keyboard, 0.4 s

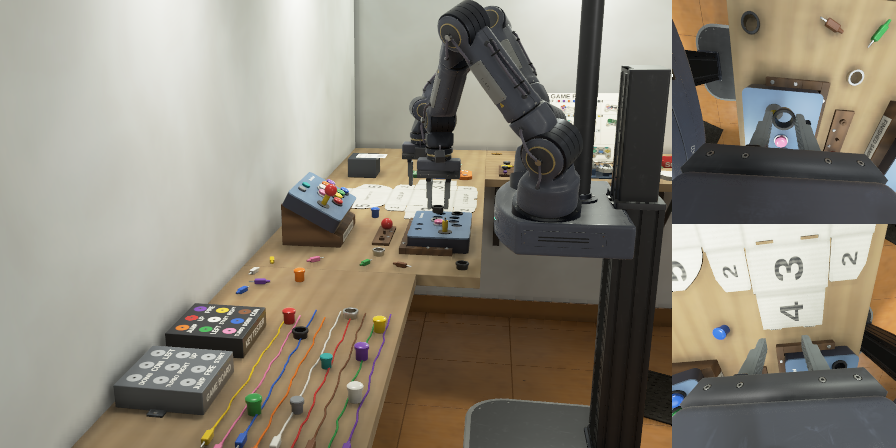R 251 524 2268, 0 100 0, 98 0 -20, 50. L 261 510 1943, 0 100 -1, -98 0 20, 32. Base. Camera 640, 0 28 96, 100 2 0

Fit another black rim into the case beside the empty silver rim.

L> d39 f17 w79 x32
